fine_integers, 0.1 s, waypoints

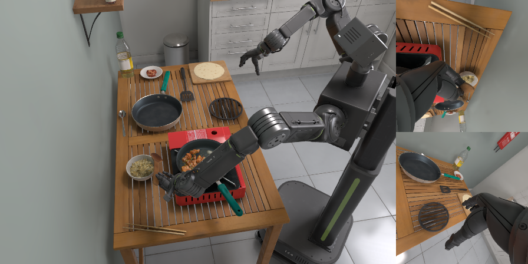R 486 -25 301, 0 0 -100, 98 -18 0, 81, tips 13 -10 103, 18 89 104, 3 90 105, -11 90 102, -24 88 86. L 490 633 191, 100 1 -7, 7 18 98, 0, tips 2 -36 101, 17 -34 102, 4 -49 106, -10 -35 99, -24 -40 92. Camera -32 1091 1108, 42 -57 -71, -81 -58 -1
48589,-2514,30129,-24079,-20174,33,8060,1254,-1036,10329,1775,8899,10427,331,8963,10528,-1055,8991,10218,-2367,8784,8576,49009,63281,19074,11162,13506,10518,0,218,-3612,10140,1704,-3449,10237,410,-4914,10629,-959,-3492,9889,-2359,-4027,9188

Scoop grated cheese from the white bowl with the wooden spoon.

48494,-2543,30120,-24104,-20148,12,8060,1252,-1034,10330,1776,8898,10428,330,8961,10529,-1056,8989,10218,-2367,8783,8577,47490,61337,19950,12750,11405,8430,0,2478,-7012,7737,1495,-1944,9223,470,-2774,9321,-934,-3494,9907,-2329,-4089,9182
